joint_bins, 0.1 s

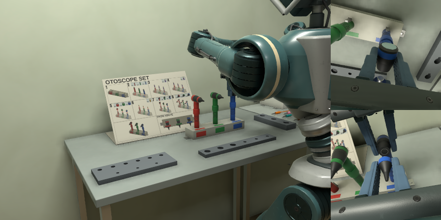R joints 107 14 -130 136 -162 102 -45, 434 -75 974, 95 0 -31, 0 -100 -1, 21. L joints 103 -4 -103 63 -72 83 -115, 496 -74 970, 0 0 -100, 1 -100 0, 27. Torso joints 370. Base. Camera -587 796 1248, 87 -42 -24, -44 -89 -5

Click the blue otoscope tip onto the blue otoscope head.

128 129 127 124 127 123 127 0 128 128 128 128 128 128 128 0 128 128 128 128
